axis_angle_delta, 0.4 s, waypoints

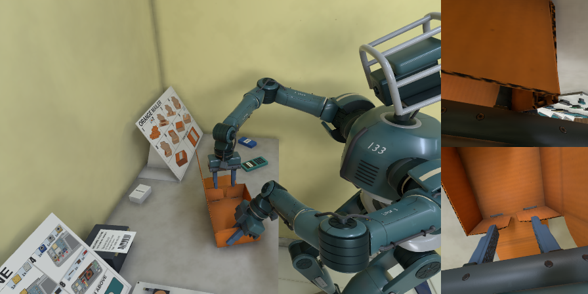R 514 -144 76, 1 5 -100, 100 9 2, 53. L 522 69 30, 63 7 -77, -10 100 1, 9. Base. Camera 600 655 742, -8 -84 -53, -99 11 -2

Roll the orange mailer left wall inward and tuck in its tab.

right position: 0.0 -0.1 -1.4; rotation: -0.22 0.94 0.26 0.8; gripper: 5.4
left position: 0.1 -0.1 -2.0; rotation: -0.37 -0.19 0.91 0.5; gripper: 0.6
base: 0.0 0.0 0.0
